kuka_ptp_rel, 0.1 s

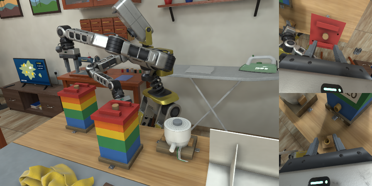R joints 75 7 -100 106 -117 43 14, 293 178 81, -2 64 -77, 100 3 0, 48. L joints 115 -7 -92 44 -68 104 -91, 498 -45 355, 0 -1 -100, 58 -81 0, 54. Torso joints 412. Base. Camera 668 1042 607, -44 -82 -38, -86 50 -7

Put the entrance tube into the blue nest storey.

R: PTP_REL {A1 -0.91, A2 -0.07, A3 -0.59, A4 -0.72, A5 -0.79, A6 -0.61, A7 -0.33}
L: PTP_REL {A1 -0.01, A2 -0.02, A3 -0.01, A4 -0.05, A5 0.00, A6 0.01, A7 -0.03}
